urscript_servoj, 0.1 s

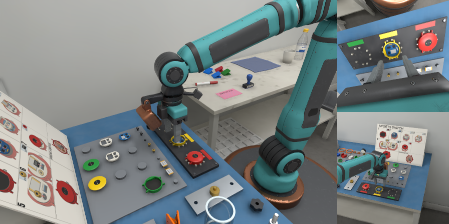R joints 3 -9 120 0 69 -15, 537 -26 857, 0 0 -100, -20 98 0, 52. Camera 707 527 1302, -23 -82 -53, -96 29 -3
servoj([0.0551, -0.1654, 2.0986, 0.0008, 1.2075, -0.2553])
rq_move(135)

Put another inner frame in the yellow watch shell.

servoj([0.0459, -0.0484, 1.9757, 0.0010, 1.2145, -0.2461])
